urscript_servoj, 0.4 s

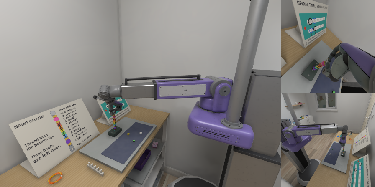R joints -32 88 163 -34 -101 111, 632 233 972, 1 1 -100, 15 -99 -1, 0, tips 18 35 104, 18 61 104, 7 33 70, -8 28 64, -17 31 56. Torso joints 701. Camera 37 866 1398, 49 -82 -30, -86 -51 0
servoj([-0.5511, 1.5299, 0.163, -0.5956, -1.7614, 1.9316])
rq_move(255)
set_thumb([0.018, 0.035, 0.104])
set_index([0.018, 0.061, 0.104])
set_middle([0.007, 0.033, 0.070])
set_ring([-0.008, 0.028, 0.064])
set_little([-0.017, 0.031, 0.056])
set_torso([0.701])

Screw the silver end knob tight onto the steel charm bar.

servoj([-0.5319, 1.5314, 0.200, -0.5114, -1.9337, 2.1821])
set_thumb([0.018, 0.034, 0.103])
set_index([0.018, 0.062, 0.104])
set_middle([0.007, 0.032, 0.070])
set_little([-0.016, 0.031, 0.057])
